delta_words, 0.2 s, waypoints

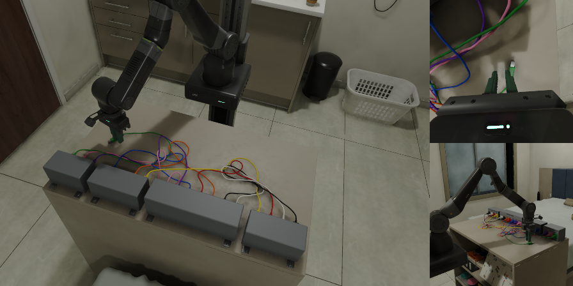R -302 861 789, 0 100 0, -83 0 56, 16. Base. Camera 1739, 5 74 67, 100 -7 0

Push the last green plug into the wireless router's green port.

R left 5 down 1 away 3 tipaway 1 tipleft 2
